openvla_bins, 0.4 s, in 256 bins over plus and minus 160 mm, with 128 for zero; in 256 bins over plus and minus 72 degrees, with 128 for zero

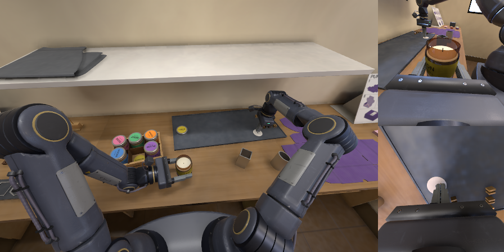R 413 19 816, 0 69 73, 11 -72 68, 0. L -11 172 568, 95 -11 30, 29 69 -66, 66. Base. Head -8 46. Camera 634, 0 -69 -73

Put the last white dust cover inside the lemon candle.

114 121 109 128 127 127 0 128 128 128 128 128 128 129 128 128 128 128 128
